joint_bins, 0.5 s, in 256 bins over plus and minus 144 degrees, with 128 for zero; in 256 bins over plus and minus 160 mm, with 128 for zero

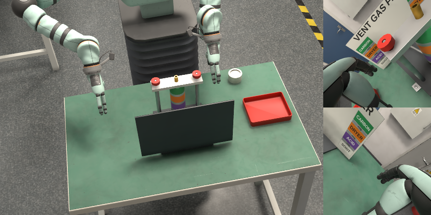R joints 69 79 -80 117 65 -63 89, 483 -281 166, 0 0 -100, 100 0 0, 81, tips 13 -10 103, 18 89 104, 3 90 105. L joints 25 -7 -6 122 40 -138 59, 447 136 184, 0 0 -100, -100 0 0, 81, tips 13 10 103, 18 -89 104, 3 -90 105. Torso joints 341. Base. Camera 1727 -168 1479, -66 5 -75, 17 98 -8

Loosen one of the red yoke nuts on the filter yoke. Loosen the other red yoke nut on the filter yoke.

142 127 114 129 129 129 136 195 128 139 129 128 117 129 128 117 128 131 133 129 128 145 124 127 195 128 117 129 128 139 129 128 139 128 128 128 128 128
